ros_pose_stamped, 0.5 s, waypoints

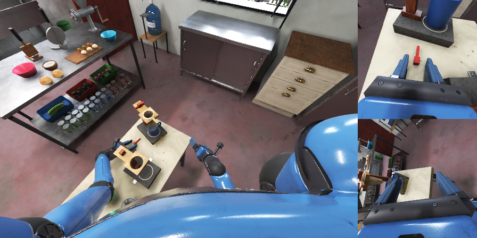R 377 -199 189, 82 4 -58, -37 -73 -57, 94. L 544 221 26, 50 -65 -57, -79 -61 0, 45. Base. Camera 99 -16 943, 53 -12 -84, -22 -97 0
right_pose: {position: {x: 0.3769, y: -0.1991, z: 0.1895}, orientation: {x: -0.831, y: 0.314, z: -0.421, w: 0.186}}
right_gripper: {position: 0.0940}
left_pose: {position: {x: 0.5441, y: 0.2208, z: 0.0261}, orientation: {x: 0.795, y: -0.392, z: 0.415, w: 0.204}}
left_gripper: {position: 0.0447}
base: {forward: 0.0000, left: 0.0000, turn_left: 0.000}

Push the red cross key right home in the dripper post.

right_pose: {position: {x: 0.3768, y: -0.1989, z: 0.1896}, orientation: {x: -0.831, y: 0.314, z: -0.421, w: 0.186}}
left_pose: {position: {x: 0.5457, y: 0.2182, z: 0.0215}, orientation: {x: 0.795, y: -0.392, z: 0.415, w: 0.204}}
left_gripper: {position: 0.0000}
base: {forward: -0.0003, left: 0.0000, turn_left: 0.000}
